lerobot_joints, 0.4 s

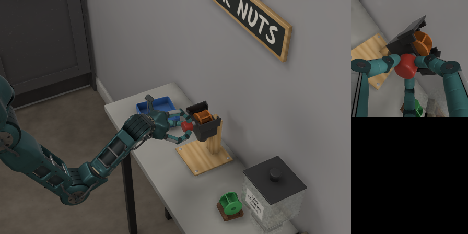R joints 14 20 113 36 -92 52, 636 -60 187, 89 -16 -42, 5 -89 45, 30, tips 0 -26 151, 16 9 151, -23 13 152. Torso joints 712. Base. Camera -126 -974 1343, 45 57 -69, 78 -62 0
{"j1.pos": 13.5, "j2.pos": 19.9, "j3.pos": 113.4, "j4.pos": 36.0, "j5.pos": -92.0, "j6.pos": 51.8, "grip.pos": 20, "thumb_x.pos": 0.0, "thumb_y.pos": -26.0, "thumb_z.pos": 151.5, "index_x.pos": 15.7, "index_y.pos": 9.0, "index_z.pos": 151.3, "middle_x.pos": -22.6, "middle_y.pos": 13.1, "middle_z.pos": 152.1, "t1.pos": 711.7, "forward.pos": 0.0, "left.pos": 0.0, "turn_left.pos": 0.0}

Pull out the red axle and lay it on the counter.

{"j1.pos": 13.8, "j2.pos": 15.8, "j3.pos": 120.2, "j4.pos": 36.3, "j5.pos": -94.5, "j6.pos": 53.3, "grip.pos": 10, "thumb_x.pos": 0.0, "thumb_y.pos": 5.2, "thumb_z.pos": 133.8, "index_x.pos": -19.9, "index_y.pos": -11.0, "index_z.pos": 121.2, "middle_x.pos": 16.9, "middle_y.pos": -9.5, "middle_z.pos": 122.0, "t1.pos": 711.7, "forward.pos": 0.1, "left.pos": 0.0, "turn_left.pos": 0.0}
